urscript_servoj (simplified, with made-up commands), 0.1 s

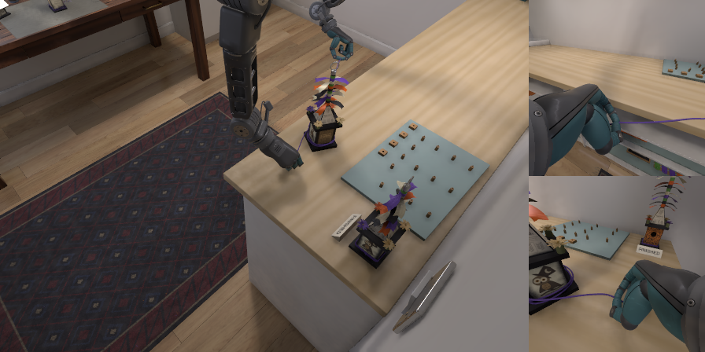R joints 18 52 -114 58 -106 -43 -145, 186 -393 822, -4 44 -90, 100 5 -3, 0, tips 18 39 106, 20 49 107, 7 45 63, -11 43 56. L joints -8 15 -126 51 -48 -90 -156, -42 146 829, 39 -42 -82, -76 -65 -3, 0, tips 17 -39 106, 20 -48 107, 7 -45 63, -10 -43 56. Torso joints 686. Base. Camera 608 -936 1612, -44 44 -79, 70 72 1
right: servoj([0.3102, 0.9139, -1.9816, 1.0156, -1.8450, -0.7523, -2.5330])
right: rq_move(255)
right: set_thumb([0.018, 0.039, 0.106])
right: set_index([0.020, 0.049, 0.107])
right: set_middle([0.007, 0.045, 0.063])
right: set_ring([-0.011, 0.043, 0.056])
left: servoj([-0.1339, 0.2553, -2.1959, 0.8823, -0.8299, -1.5728, -2.7196])
left: rq_move(255)
left: set_thumb([0.017, -0.039, 0.106])
left: set_index([0.020, -0.048, 0.107])
left: set_middle([0.007, -0.045, 0.063])
left: set_ring([-0.010, -0.043, 0.056])
set_torso([0.686])
set_base([0.000, 0.000, 0.0000])

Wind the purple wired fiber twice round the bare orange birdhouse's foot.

right: servoj([0.2607, 0.9192, -1.9390, 1.0360, -1.7677, -0.7879, -2.5120])
right: set_thumb([0.019, 0.047, 0.102])
right: set_index([0.022, 0.041, 0.101])
left: servoj([-0.1094, 0.2874, -2.2336, 0.9199, -0.8888, -1.5967, -2.7012])
left: set_thumb([0.018, -0.048, 0.102])
left: set_index([0.021, -0.041, 0.102])
set_base([0.000, 0.000, -0.0001])
